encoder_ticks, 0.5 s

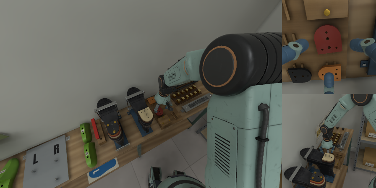R joints -18 30 109 -4 33 -69, 434 145 876, 1 0 -100, 0 100 0, 70, tips 0 -43 147, 37 22 147, -37 22 147. Torso joints 278. Base. Camera 46 221 1519, 59 9 -80, 14 -99 0
1846,2393,3290,2000,2422,1263,70,0,-43,147,37,22,147,-37,22,147,278,0,0,2048

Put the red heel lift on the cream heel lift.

1850,2448,3284,1995,2370,1189,70,0,-43,147,38,22,147,-37,21,147,278,0,0,2048
